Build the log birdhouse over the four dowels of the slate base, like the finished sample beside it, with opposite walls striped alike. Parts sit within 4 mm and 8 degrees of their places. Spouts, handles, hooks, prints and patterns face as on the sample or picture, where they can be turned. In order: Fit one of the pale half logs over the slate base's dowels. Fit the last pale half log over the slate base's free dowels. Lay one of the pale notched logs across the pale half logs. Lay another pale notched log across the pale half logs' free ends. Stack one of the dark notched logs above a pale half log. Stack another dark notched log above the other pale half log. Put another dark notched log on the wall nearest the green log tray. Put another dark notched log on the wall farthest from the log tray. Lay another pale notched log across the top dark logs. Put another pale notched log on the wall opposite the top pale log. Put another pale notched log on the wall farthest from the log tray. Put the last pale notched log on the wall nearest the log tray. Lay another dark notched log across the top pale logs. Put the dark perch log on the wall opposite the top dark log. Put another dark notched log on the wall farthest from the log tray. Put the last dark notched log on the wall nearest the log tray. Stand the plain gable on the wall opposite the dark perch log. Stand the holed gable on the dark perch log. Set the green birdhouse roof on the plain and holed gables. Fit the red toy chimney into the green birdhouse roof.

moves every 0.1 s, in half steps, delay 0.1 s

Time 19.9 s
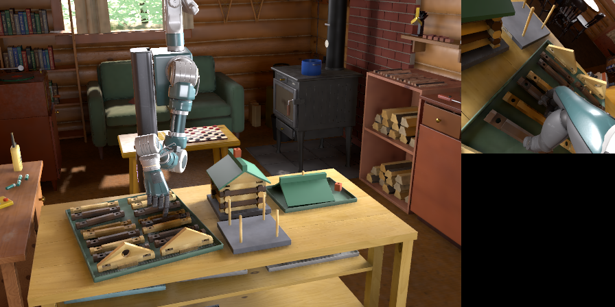C520 R436691648487595527545530416049t515503624i515591625m506544575r490540566l479539559e440675726

R511498486
hold
R501500510
R498500525
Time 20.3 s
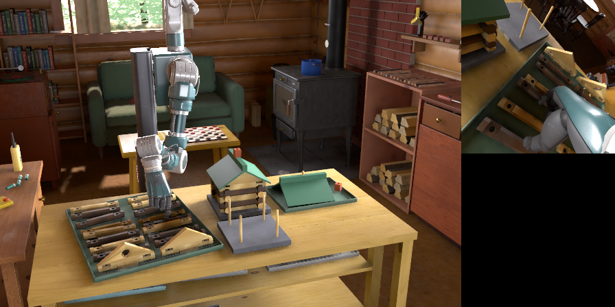C520 R438691645487596527545530416049t515503624i515591625m506544575r490540566l479539559e440675723

R498500539
R499500549
R500502552
R500500552e507506533
